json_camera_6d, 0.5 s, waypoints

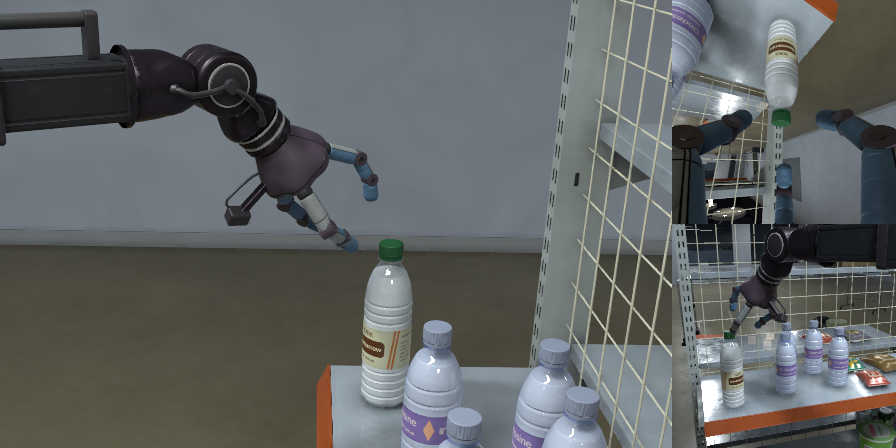R 10 -6 1049, 56 60 57, -10 -63 77, 72, tips 0 -44 147, 38 22 146, -38 22 146. Camera 1380, 3 -94 -34
{"arm": {"position": [0.010, -0.006, 1.049], "rotation": [-0.821, 0.490, 0.294, -0.104, -0.634, 0.766], "gripper": 0.072, "thumb": [0.000, -0.044, 0.147], "index": [0.038, 0.022, 0.146], "middle": [-0.038, 0.022, 0.146]}}

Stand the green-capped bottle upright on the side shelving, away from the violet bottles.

{"done": true}
